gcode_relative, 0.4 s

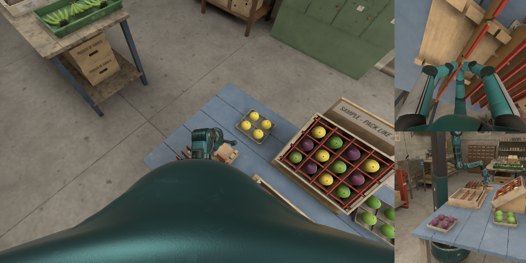R 426 -72 58, 0 0 -100, -71 70 0, 6, tips 0 -14 153, 10 6 153, -8 4 153. Base. Camera 94 -1 868, 47 -1 -88, -1 -100 0

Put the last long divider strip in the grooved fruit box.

G91 G1 X0.1 Y-0.1 Z11.9 A0.0 B0.0 C0.0 S21.6
M100 (thumb) 0.0 25.5 -14.2
M100 (index) -29.3 -16.3 -22.1
M100 (middle) 23.6 -13.1 -22.2
